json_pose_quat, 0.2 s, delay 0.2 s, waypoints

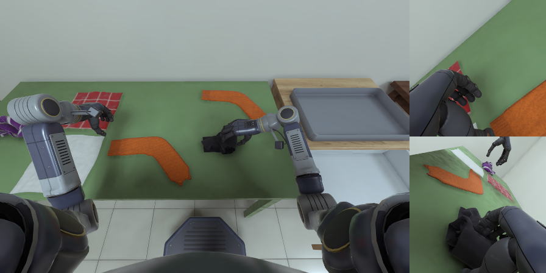R 468 -117 829, 3 34 -94, 7 94 34, 63, tips 15 8 124, 21 85 126, 4 85 125, -13 86 122, -27 88 109. L 474 375 933, 0 0 -100, -100 0 0, 53, tips 15 -13 125, 21 -81 126, 4 -81 125, -13 -81 122, -27 -83 109. Base. Head 0 56. Camera 104 1 1411, 56 0 -83, 0 -100 0
{"right": {"position": [0.468, -0.117, 0.829], "rotation": [0.007, 0.035, 0.984, 0.173], "gripper": 0.063, "thumb": [0.015, 0.008, 0.124], "index": [0.021, 0.085, 0.126], "middle": [0.004, 0.085, 0.125], "ring": [-0.013, 0.086, 0.122], "little": [-0.027, 0.088, 0.109]}, "left": {"position": [0.474, 0.375, 0.933], "rotation": [0.001, 0.707, -0.708, -0.001], "gripper": 0.053, "thumb": [0.015, -0.013, 0.125], "index": [0.021, -0.081, 0.126], "middle": [0.004, -0.081, 0.125], "ring": [-0.013, -0.081, 0.122], "little": [-0.027, -0.083, 0.109]}, "base": [0.000, 0.000, 0.000], "head": [-0.001, 0.978]}

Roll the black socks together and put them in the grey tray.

{"right": {"position": [0.468, -0.115, 0.827], "rotation": [0.007, 0.034, 0.985, 0.171], "gripper": 0.050, "thumb": [0.015, 0.015, 0.124], "index": [0.021, 0.078, 0.126], "middle": [0.004, 0.077, 0.125], "ring": [-0.013, 0.078, 0.122], "little": [-0.027, 0.080, 0.109]}, "left": {"position": [0.475, 0.374, 0.932], "rotation": [0.002, 0.707, -0.708, -0.002], "index": [0.021, -0.080, 0.125]}}
